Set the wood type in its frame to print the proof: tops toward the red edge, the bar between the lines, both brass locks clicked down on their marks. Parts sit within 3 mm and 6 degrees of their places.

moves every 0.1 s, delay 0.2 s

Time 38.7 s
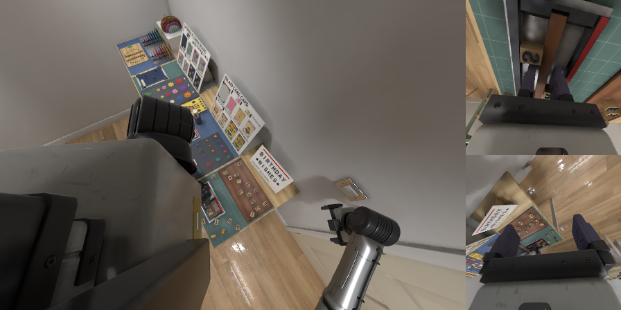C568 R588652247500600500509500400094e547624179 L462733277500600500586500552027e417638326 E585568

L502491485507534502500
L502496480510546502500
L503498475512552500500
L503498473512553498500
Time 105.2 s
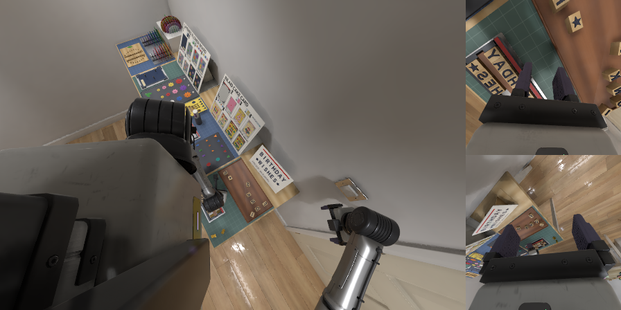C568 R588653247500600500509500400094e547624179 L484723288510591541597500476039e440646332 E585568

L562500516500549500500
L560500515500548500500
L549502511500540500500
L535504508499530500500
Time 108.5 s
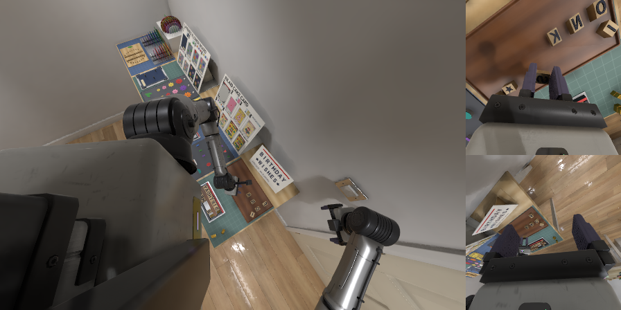C568 R588653247500600500509500400094e547624179 L504721287542591491478501402025e468633357 E585568

L441500468500532500500
L443500469499531500500
L452502475499526501500
L465504482500519501500
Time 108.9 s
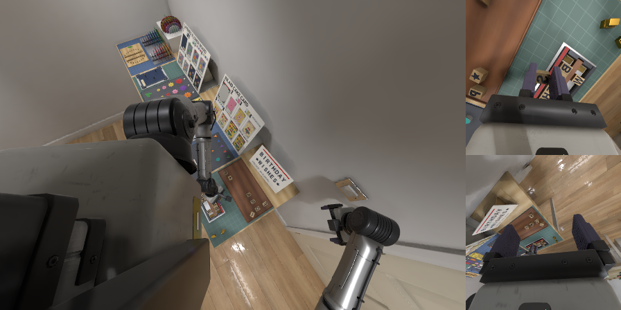C568 R588652247500600500509500400094e547624179 L480721273533591473435501424025e465635355 E585568

L480505490500512500500
L490504495500506500500
L497503499
L499501499
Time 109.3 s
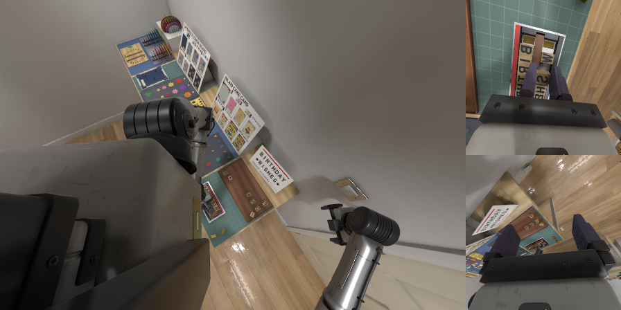C568 R588653247500600500509500400094e547624179 L464722265523590464415500447025e465638351 E585568

hold
hold
L497505506
L493510511
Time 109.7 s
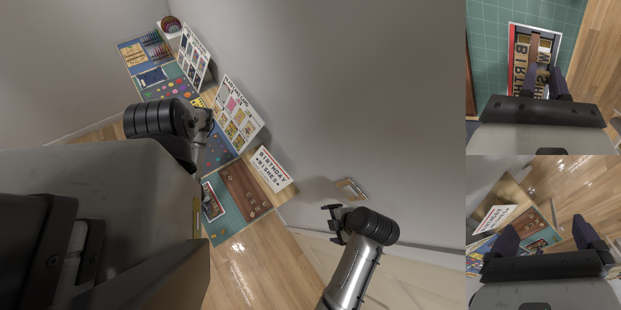C568 R588652247500600500509500400094e547624179 L463723265522591464415500448025e465638350 E585568

L494512510
L498512505
L500511502
L499509502500501500515
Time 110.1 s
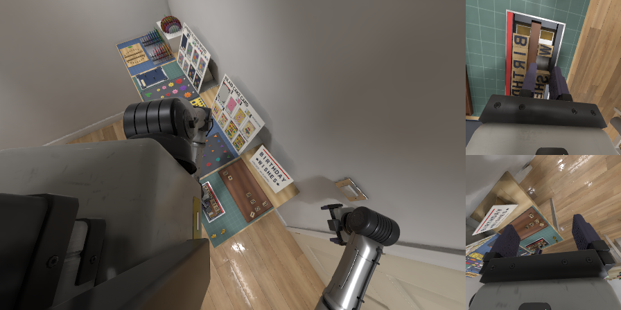C568 R588653247500600500509500400094e547624179 L461726268522591464415500448025e463638351 E585568

L499505501500501500510
hold
hold
hold
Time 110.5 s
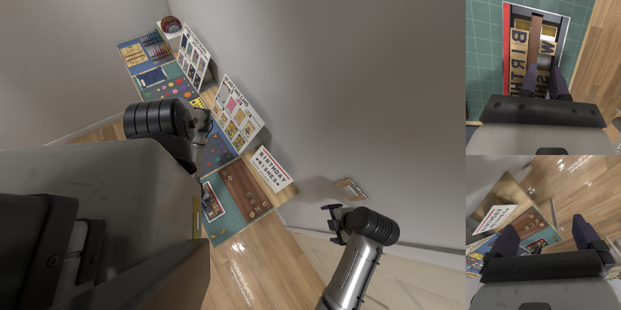C568 R588653247500600500509500400094e547624179 L461730269522591464414500449025e463639350 E585568

hold
hold
hold
L500492500
L503483499500499500500
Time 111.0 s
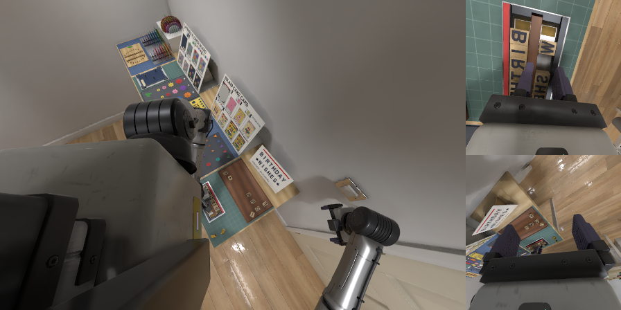C568 R588653247500600500509500400094e547624179 L461730268522591464414500449035e463639350 E585568

L516483497500496500500
L531489494500493500500
L547495490500489500500
L557498488500486500500
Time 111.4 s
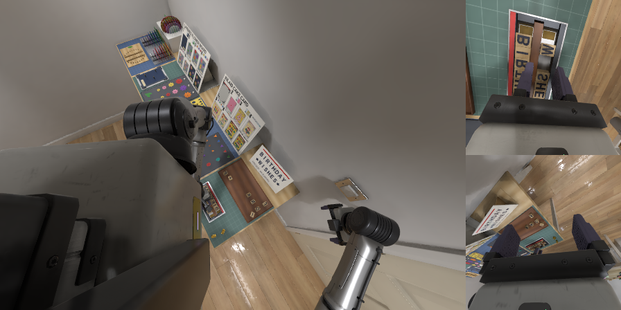C568 R588653247500600500509500400094e547624179 L465724268523591465416500445035e466637352 E585568

L562500487500485500500
L563500487500485500500
L562500487500485500500
L562500488500485500500
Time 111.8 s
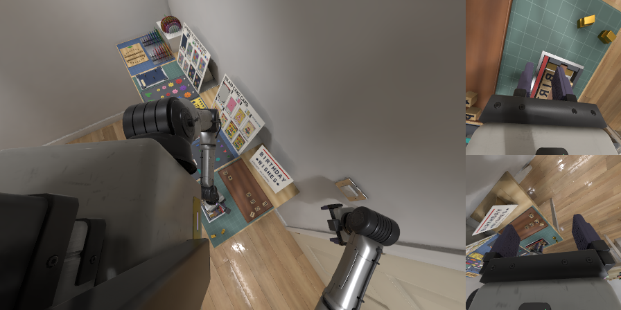C568 R588653247500600500509500400094e547624179 L486723263529591469427500432035e473640348 E585568

L561500488500485500500
L560500488500485500500
L549502490500488500500
L536504493500491500500
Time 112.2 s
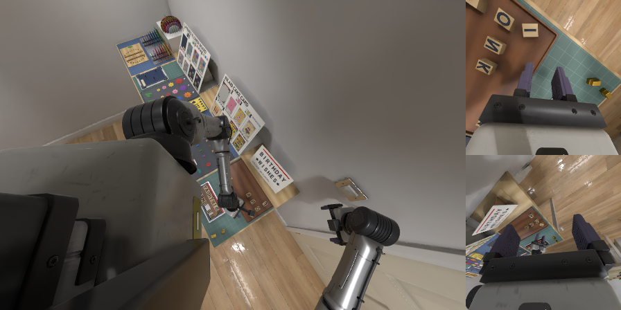C568 R588653247500600500509500400094e547624179 L512723258535591476444500417035e484643340 E585568

L520505496500495500500
L510505498500497500500
L503503499
hold
